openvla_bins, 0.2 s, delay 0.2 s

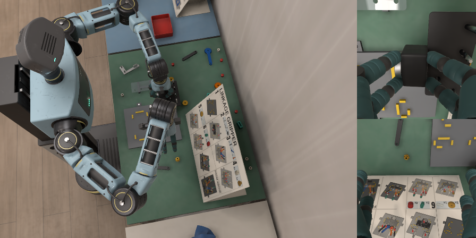R -44 54 1152, 1 37 93, -18 -91 36, 112, tips 19 -66 131, 19 66 131, -19 66 131, -19 -66 131. L -75 -121 1420, 2 36 93, 99 -16 4, 26, tips 19 18 130, 19 -25 130, -19 -25 130, -19 18 130. Base. Camera 1371, -2 -37 -93

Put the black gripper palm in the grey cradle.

128 128 128 128 128 128 255 128 128 128 128 128 128 128 128 128 128 128 128 97 156 117 128 128 127 26 128 128 128 128 128 128 128 128 128 128 128 128 128 128 128
